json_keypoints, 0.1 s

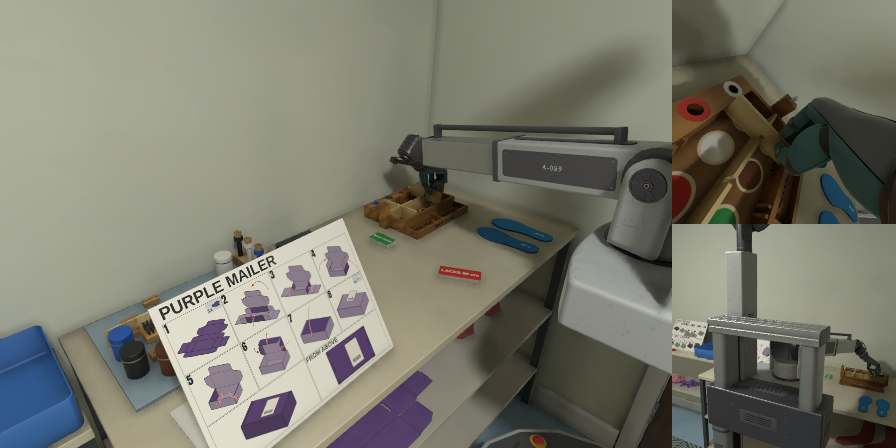R 762 -317 69, -12 -12 -99, 10 -99 11, 0, tips 18 44 118, 23 60 122, 4 58 121, -9 32 78, -18 32 70. Base. Camera -50 865 675, 66 -59 -46, -68 -74 -2
{"arm": {"points": [776.6, -302.3, 187.6, 760.8, -306.7, 68.3, 762.9, -326.5, 70.4], "thumb": [17.8, 44.2, 118.2], "index": [22.5, 59.5, 122.2], "middle": [4.2, 58.2, 121.1], "ring": [-8.6, 31.7, 78.4], "little": [-18.3, 32.3, 70.4]}, "base": [0.0, 0.0, 0.000]}

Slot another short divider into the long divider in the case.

{"arm": {"points": [776.4, -297.2, 178.3, 761.0, -304.8, 59.1, 763.1, -324.5, 61.8], "thumb": [19.6, 59.8, 110.0], "index": [21.6, 52.3, 120.2], "middle": [3.8, 52.2, 118.2], "ring": [-9.0, 31.1, 78.2], "little": [-17.9, 32.5, 70.8]}, "base": [0.0, -0.2, 0.000]}
